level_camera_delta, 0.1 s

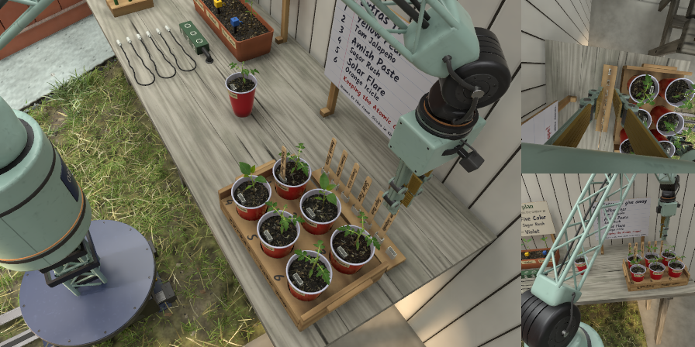R 297 687 442, 0 100 0, -87 0 -49, 26. Base. Camera 1672, 0 80 59, 100 -1 0

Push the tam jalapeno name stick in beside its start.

R500507500500500500500 B500500500
